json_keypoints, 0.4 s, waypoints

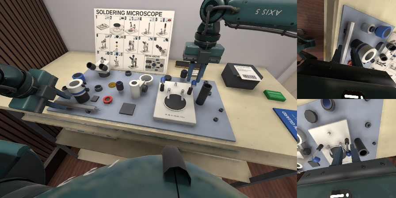R 490 -94 956, -8 0 -100, -2 -100 0, 24. L 323 355 918, 42 0 -91, 91 -1 42, 28. Base. Head 10 46. Camera 109 14 1212, 68 12 -72, 17 -99 0
{"right": {"points": [499.2, -94.0, 1076.1, 490.6, -72.3, 956.4, 489.8, -115.9, 956.5]}, "left": {"points": [272.6, 355.3, 1026.7, 344.8, 354.8, 928.0, 301.4, 355.4, 907.8]}, "base": [0.0, 0.0, 0.000], "head": [0.173, 0.802]}

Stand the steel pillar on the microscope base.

{"right": {"points": [494.8, -101.2, 1107.4, 488.4, -71.1, 987.6, 487.4, -130.7, 987.5]}, "left": {"points": [278.7, 356.1, 1015.8, 350.9, 355.6, 917.0, 307.6, 356.2, 896.9]}, "base": [-0.1, 0.0, 0.000], "head": [0.171, 0.801]}
